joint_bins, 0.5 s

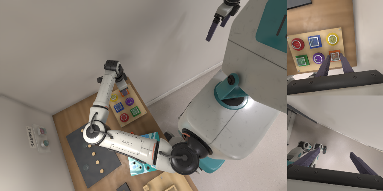R joints 14 108 8 119 -64 100 -150, 308 -404 224, 0 0 -100, 0 -100 0, 128. L joints 86 32 -89 87 -93 89 -51, 511 156 35, 0 0 -100, 96 -28 0, 40. Torso joints 316. Base. Camera 122 301 835, 32 -24 -92, -71 -70 -6

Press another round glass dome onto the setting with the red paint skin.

128 128 128 128 128 128 128 255 137 135 133 134 135 138 128 80 128 128 128 128
